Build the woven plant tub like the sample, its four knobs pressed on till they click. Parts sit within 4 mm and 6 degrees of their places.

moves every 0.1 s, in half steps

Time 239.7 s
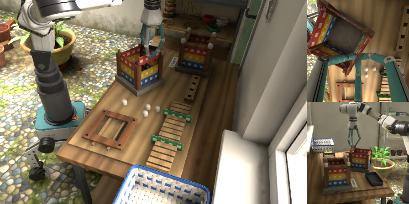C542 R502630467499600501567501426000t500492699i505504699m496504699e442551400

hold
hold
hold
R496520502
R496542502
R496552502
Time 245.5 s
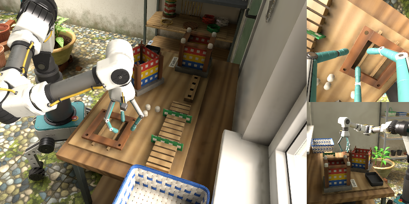C542 R480661393500600500405500533052t500468699i528516699m472516699e398618375

R500512504e498494499
R500524504e492490498
R500532504e488492497
R498532503
R498532503
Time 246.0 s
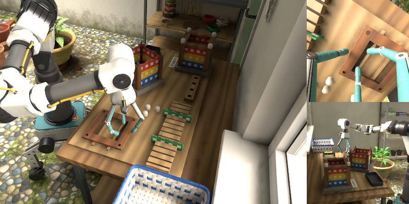C542 R481665393500600500405500533052t500468699i528516699m472516699e397616375

R496528502
R499520502
hold
hold
hold
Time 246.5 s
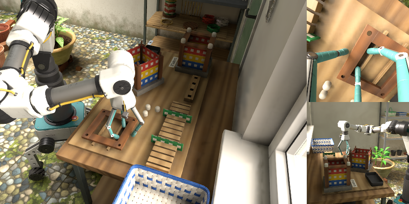C542 R481670393500600500405500533052t500468699i528516699m472516699e396617375

hold
Rt500505500i495498500m505497500
Rt500511500i491495500m510494500
Rt500512500i490495500m510494500
Rt500502500i495497500m505497500
Rt500514495i483489494m517489493
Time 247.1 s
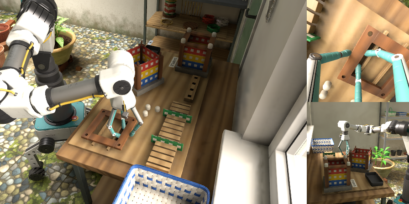C542 R481669393500600500405500533035t500475700i520513700m481513700e396617375

Rt500530488i466478483m535477482
Rt500543480i455471472m545471472
Rt500544480i468471479m531471479
R496486502t500548478i473469481m527469482
R496470502t500544481i474468481m525467482
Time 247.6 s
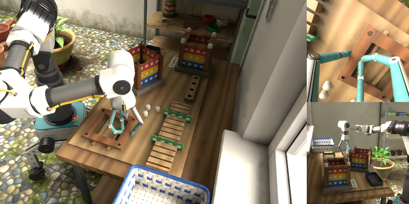C542 R481669393500600500405500533018t500477698i504511694m497511694e396617375

R500450512i474467482
R506436529500504500500t500545481i475467482m524466482
R512422554500510500500t500545480i476466482m523466482
R519406577500516500500i477466481m522466482
R524388596500518500500t500546480i478466482m521465483
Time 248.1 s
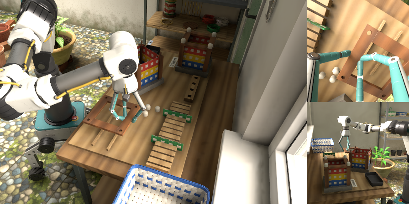C542 R483656402501600500407501538017t500475698i505509695m497509695e401613374

R528376610502520501500i479466482m520466483
R528370617502522501500i479466483m518466484
R529366620502524501500i480466483m517466484
R532378626500524500500t500548479i481466484m516466485
R534400634500526500500t500549479i483467484m516466485
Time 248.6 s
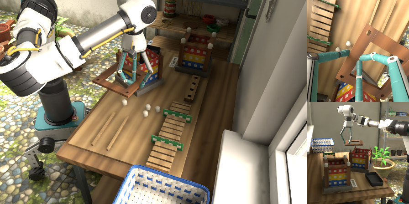C542 R489631424501600500414501551016t500473698i504506695m496506695e418592376

R537430648502528501500i484467485m515467486e592390548
R541458662502532501500e597396560
R542480667502532501500e601410569
R542492663502532501500
R536500643503528499500
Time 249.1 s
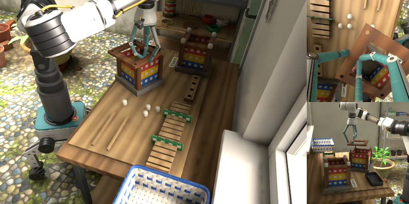C542 R498625455500600499427500568015t500472698i505506695m496506695e438570389

R527506614503522499500
R517514577503514499500
R508518545
R503516518
hold
